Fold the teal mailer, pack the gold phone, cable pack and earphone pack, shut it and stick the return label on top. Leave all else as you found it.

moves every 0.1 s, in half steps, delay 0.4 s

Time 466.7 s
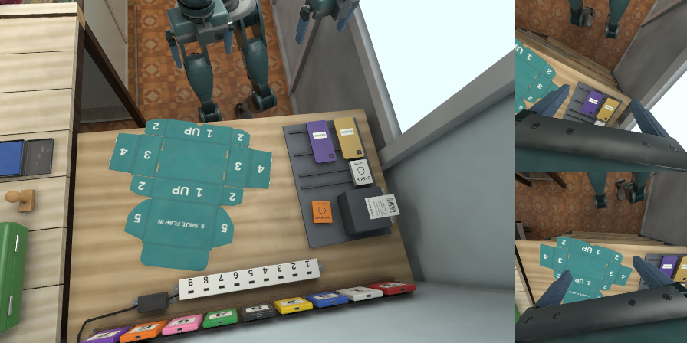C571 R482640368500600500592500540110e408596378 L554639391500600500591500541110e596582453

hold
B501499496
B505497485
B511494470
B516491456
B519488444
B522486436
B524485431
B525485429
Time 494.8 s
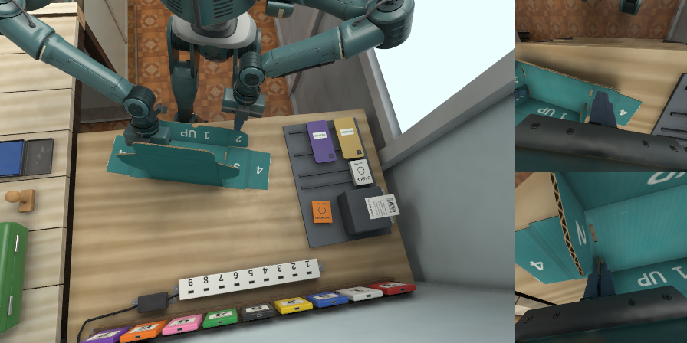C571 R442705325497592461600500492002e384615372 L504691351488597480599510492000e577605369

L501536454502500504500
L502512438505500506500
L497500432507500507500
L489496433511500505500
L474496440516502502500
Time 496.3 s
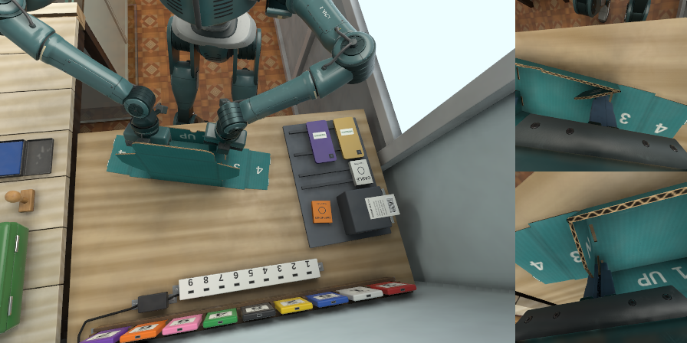C571 R442705324497592461600500492002e384615372 L489705337483599502598517489000e564620357

L502440480500500500500
L506430475494500499500e509460513
L508440479488500497536e510456515
L513462487480498496500
L517482490471496493500
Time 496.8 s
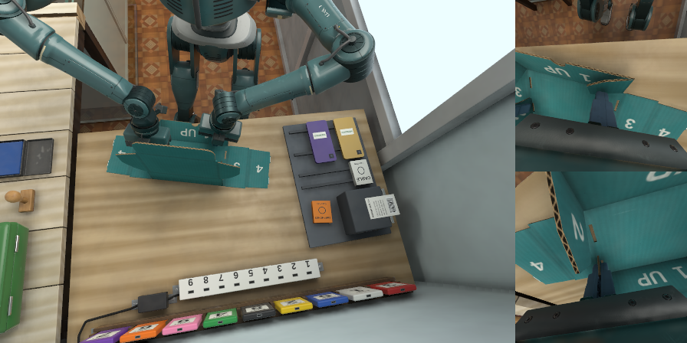C571 R442706324497592461600500492002e384615372 L487701341483598502598517489000e562618357

L519494492467496493500
L520500494467498493500
L520502496467498493500
L518500496467498493500
L518500496467498493500
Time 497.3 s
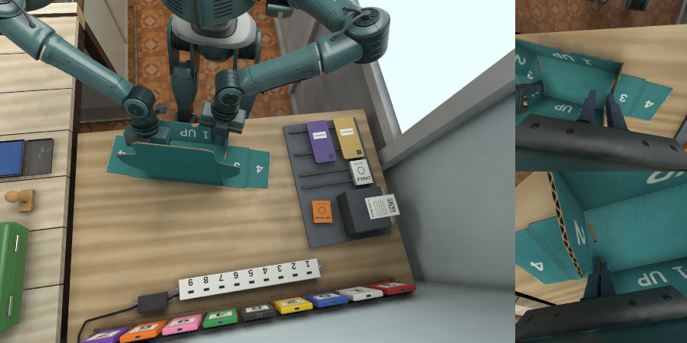C571 R442706324497592461600500492002e384615372 L490688338487598482599511488024e565608361

L516500494469496495500
L510500495482498498500
hold
hold
hold
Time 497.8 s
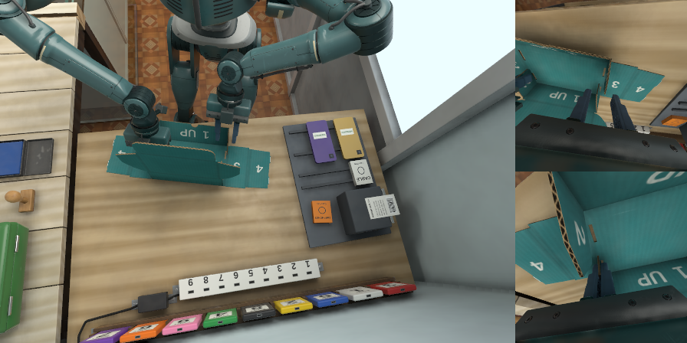C571 R442706324497592461600500492002e384615372 L495688337493588452599501488036e565604363

hold
L498502496500500500500
L497504494e494494499
L499506494
L499504494
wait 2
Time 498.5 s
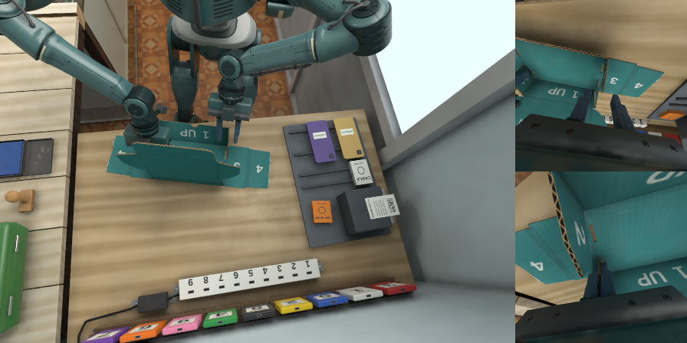C571 R442706324497592461600500492002e384615372 L496687337494585447599500489036e564604362

L498526482490498501500
L495550468480498502500
L494558462478498502500
L494554464478498502500
L497546466484498502500
L497538468
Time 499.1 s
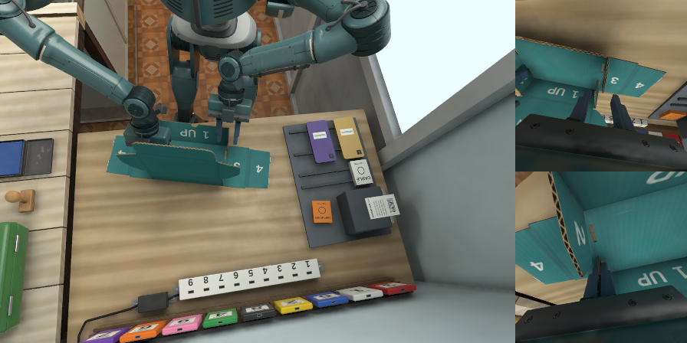C571 R442706324497592461600500492002e384615372 L496690336494583445599500489036e563605361

L497526466
L496516464500500500500e502516498
L496512464e508524499
L496518462e510526499
L497522466e498520496
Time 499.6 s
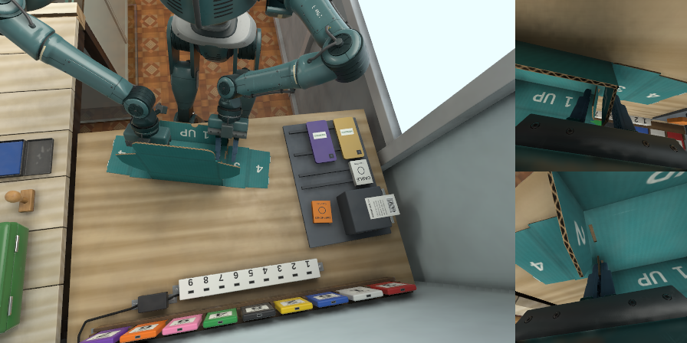C571 R442706324497592461600500492002e384615372 L495703327494573432600500491036e557618355

L497524472
L498520484
L500516496
hold
hold
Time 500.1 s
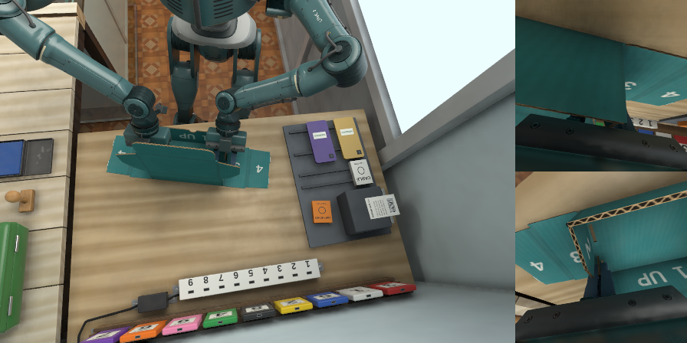C571 R442706324497592461600500492002e384615372 L494705318494574433600500491036e558621355

R498514498512500499500 L500504502498500500493
R499500494516500498500 L498496500498500500464
R499498494512500499500
R500500496 L500498500
hold
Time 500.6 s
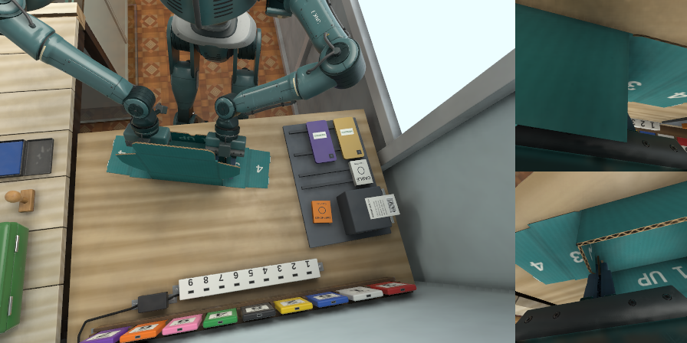C571 R442706324497592461600500492002e384615372 L494706315494574433600500491036e558622355

hold
hold
hold
hold
hold
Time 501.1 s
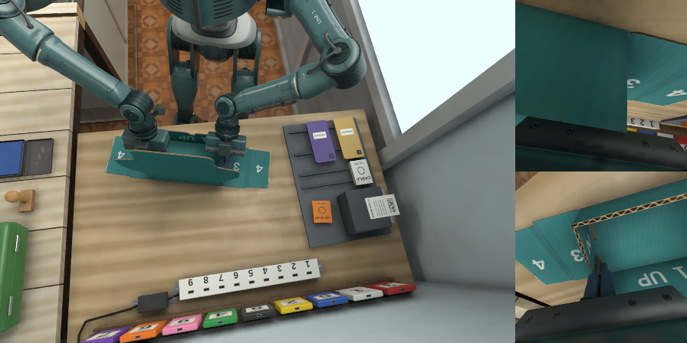C571 R442705324498595468600500492002e385615372 L494705315494574433600500491003e558621355

L498508500
L498514500
L498516500
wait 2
R500504496500500500517
R500506496
R498506496
R498500498
